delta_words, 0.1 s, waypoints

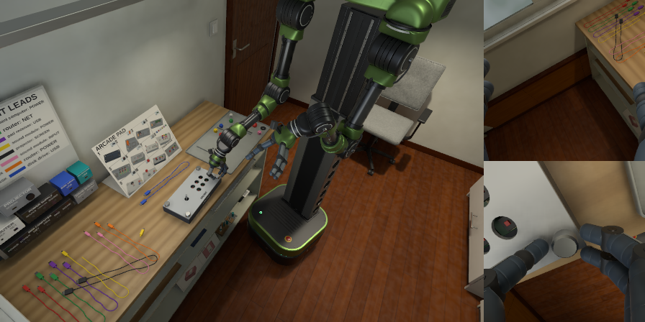R -53 1122 975, 0 100 0, 79 0 61, 29, tips 0 -23 146, 12 22 147, -12 22 146. L 109 662 632, -61 53 -59, -49 34 81, 126, tips 0 75 145, 12 -75 147, -12 -74 146. Base. Camera 1184, 5 72 70, 100 -7 0

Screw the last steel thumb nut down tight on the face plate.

R away 1 tipaway 0 close 1t500500500i500500500m500499500 L right 0 tipaway 0t500499500i500500500m500500500 B500500500
